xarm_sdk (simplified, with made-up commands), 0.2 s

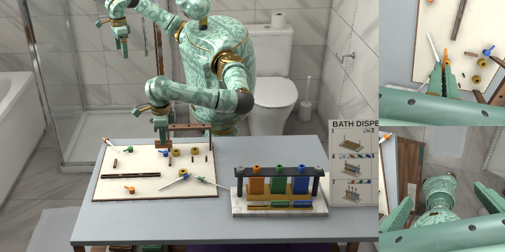R 443 -119 322, 0 0 -100, 0 -100 0, 110. L 466 459 193, -1 -1 -100, -39 -92 1, 4. Base. Camera 848 1663 1032, -32 -79 -53, -92 39 -3
right.set_servo_cartesian([443.2, -119.0, 322.4, -180.0, 0.1, 0.0])
right.set_gripper_position(850)
left.set_servo_cartesian([466.1, 459.0, 193.3, 179.2, 0.1, -22.7])
left.set_gripper_position(29)
base.move(0.0, 0.0, 0.0)

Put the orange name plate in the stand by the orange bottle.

right.set_servo_cartesian([443.0, -119.0, 322.4, -180.0, 0.1, 0.0])
left.set_servo_cartesian([430.5, 504.7, 196.7, 178.5, 0.2, -23.2])
left.set_gripper_position(0)
base.move(-0.1, 0.0, 0.0)
